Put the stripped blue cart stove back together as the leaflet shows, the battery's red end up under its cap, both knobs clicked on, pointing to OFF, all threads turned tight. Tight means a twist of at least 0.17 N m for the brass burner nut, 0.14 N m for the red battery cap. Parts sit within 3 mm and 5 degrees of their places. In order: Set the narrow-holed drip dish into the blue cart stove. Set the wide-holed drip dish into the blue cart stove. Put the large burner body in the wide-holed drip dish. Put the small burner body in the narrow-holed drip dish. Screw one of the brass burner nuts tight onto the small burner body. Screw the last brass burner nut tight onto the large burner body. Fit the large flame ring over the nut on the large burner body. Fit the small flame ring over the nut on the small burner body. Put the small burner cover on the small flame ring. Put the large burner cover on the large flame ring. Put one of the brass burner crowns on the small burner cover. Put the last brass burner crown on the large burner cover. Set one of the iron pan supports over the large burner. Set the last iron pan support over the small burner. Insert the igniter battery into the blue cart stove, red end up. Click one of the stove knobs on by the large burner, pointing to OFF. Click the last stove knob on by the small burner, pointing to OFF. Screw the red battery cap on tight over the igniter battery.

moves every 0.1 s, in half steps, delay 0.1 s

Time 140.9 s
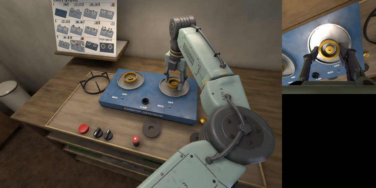C547 R529610368500600500581500441060e536563279

hold
hold
R500494500
R500482500
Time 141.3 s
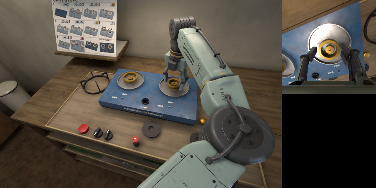C547 R529611368500600500581500441073e536563279

R501470491500500500504e501480496
R506462477e508472479
R514470452
R521486425500502500500
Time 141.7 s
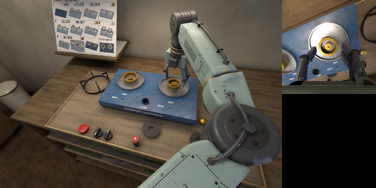C547 R529605366500600500581500441076e537560277

R526504406
R529514397498504501500
R529518397498504501500e537512401
R528518395499506502500e530508394
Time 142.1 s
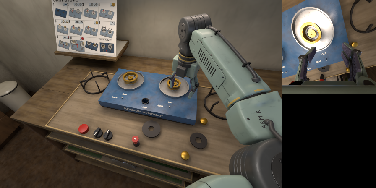C547 R534605348501600501580500440077e546561260

R528520395499506502500
R527520398498506501500
R528526399498504501500
R526534402498504501500e505520400
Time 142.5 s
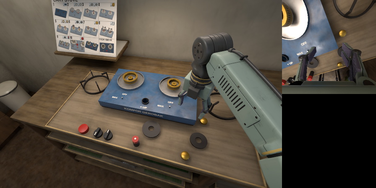C547 R540609327500600501578500437077e551563238

R524548413499504502500
R518560436
R511560461
R503546482
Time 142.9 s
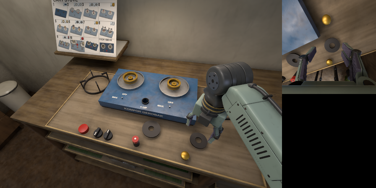C547 R545618309500600501576501435077e552570220

R500528494
R500512500
hold
hold
